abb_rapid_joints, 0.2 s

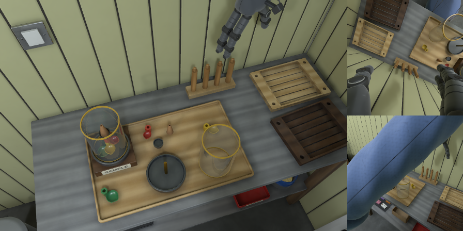R joints -28 139 20 86 -75 43 23, 751 -601 346, 0 0 -100, 0 100 0, 152, tips 0 -92 177, 15 90 178, -15 90 178. Torso joints 573. Base. Camera 354 -8 982, 42 -33 -85, -63 -78 -1
MoveAbsJ [-27.9,138.9,19.5,85.6,-74.5,42.8,22.5], vmax, fine, tool0;
g_MoveTo 152.3;
Set_thumb [0.0,-91.8,176.7];
Set_index [15.2,90.1,178.2];
Set_middle [-15.2,90.1,178.2];
Set_torso [572.8];
Set_base [0.0,0.0,0.0];

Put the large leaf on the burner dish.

MoveAbsJ [-27.8,138.9,19.5,85.7,-74.5,42.7,22.6], vmax, fine, tool0;
Set_thumb [0.0,-91.7,176.7];
Set_base [-14.1,8.1,6.7];
